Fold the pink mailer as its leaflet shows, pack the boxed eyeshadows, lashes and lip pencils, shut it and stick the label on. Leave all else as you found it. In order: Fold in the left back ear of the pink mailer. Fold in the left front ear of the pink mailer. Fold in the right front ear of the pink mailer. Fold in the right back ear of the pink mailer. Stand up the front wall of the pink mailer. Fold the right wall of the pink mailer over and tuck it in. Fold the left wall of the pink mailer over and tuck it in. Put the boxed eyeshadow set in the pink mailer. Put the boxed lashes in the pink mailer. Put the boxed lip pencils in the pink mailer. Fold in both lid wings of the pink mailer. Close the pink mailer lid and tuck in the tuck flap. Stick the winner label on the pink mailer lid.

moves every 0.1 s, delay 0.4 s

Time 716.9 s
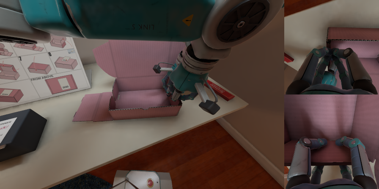C546 R529569323486599504564506577015t500478621i520500621m500506618r494500618e579471293 L527555302499598521435516425001t500507622i506500621m500493622r492500624e447500289 E502546

Ri489502496m500488494
Rt500505499i488502496r513500494 Lt500498498m500504499
Rt500503499i492502497m500491495r510500495
Rt500501499i497501499m500497498r503500498 Lm500503500
R498501499t500499500i501500500m500501500r499500500 Lt500498499i500500501m500503500
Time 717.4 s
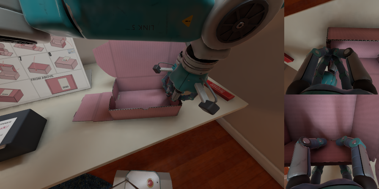C546 R529569323486599505565505576016t500477620i521500621m500507619r494500618e579471294 L527555302499598521435516426001t500507622i506500621m500493621r493500624e447500289 E502546

R498500499t500498500i502500500m500502500r498500500 Lr506500497
R498500499t500496500i503500499m500503499r497500499
R498500500t500495500i504500499m500504499r496500499 Li500500501m500503500
R498500500t500491501i509500500m500517502r483500502
R497500500i510500501m500519503r481500503
